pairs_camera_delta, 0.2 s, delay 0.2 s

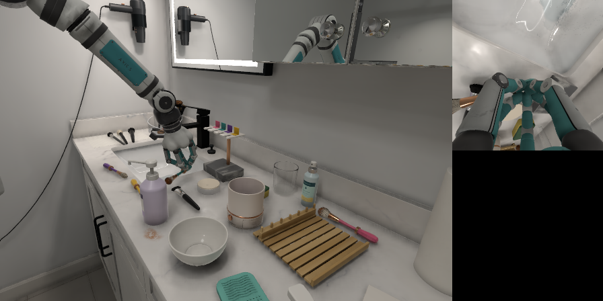R -140 49 892, 22 81 55, 95 -31 8, 7, tips 0 -17 144, 6 -4 141, 8 10 140, -3 3 140, -16 0 142. Base. Camera 415, 2 -94 -34

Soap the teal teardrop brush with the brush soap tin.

position x=-6 y=+12 z=+4 rotation rx=+3.8 ry=+19.8 rz=+4.7 grip=-7 thumb thumb_x=+0 thumb_y=+8 thumb_z=-4 index index_x=-8 index_y=+4 index_z=-6 middle middle_x=-4 middle_y=-4 middle_z=-4 ring ring_x=+5 ring_y=-6 ring_z=-5 little little_x=+12 little_y=-1 little_z=-7
